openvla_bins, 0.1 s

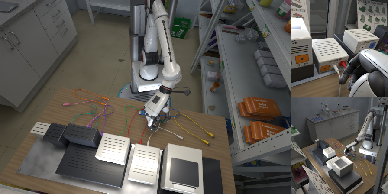R 80 160 785, 17 81 56, -81 44 -38, 23, tips 23 32 157, 24 92 157, 9 62 106, -14 57 94, -31 55 85. Base. Camera 810, 5 -57 -82

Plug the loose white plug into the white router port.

137 131 131 130 120 118 25 128 129 128 128 128 128 128 128 128 128 128 128 128 128 128 128 128 128
